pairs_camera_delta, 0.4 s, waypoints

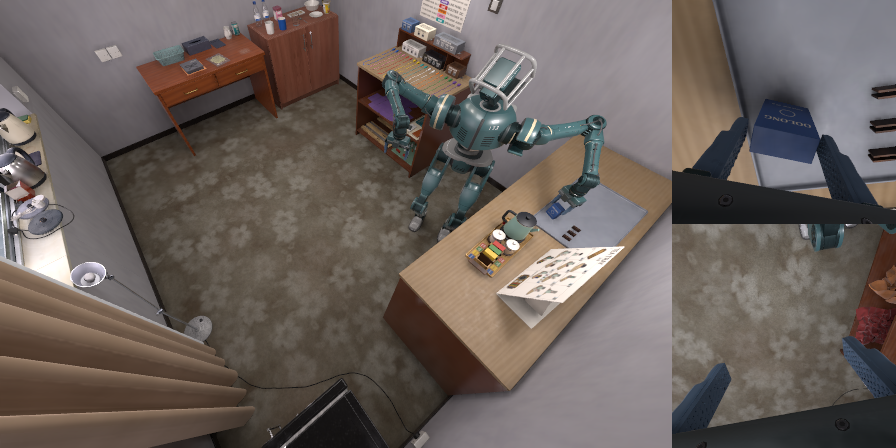R 336 -395 1549, 3 54 84, 86 42 -30, 110. L 1196 -90 1473, 2 54 84, 26 81 -52, 68. Base. Camera 1298, -3 -54 -84

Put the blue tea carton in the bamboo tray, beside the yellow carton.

R: position x=+0 y=+0 z=+0 | L: position x=+0 y=+0 z=+0 grip=-18 | base forward=+0 left=+0 turn_left=+0.0
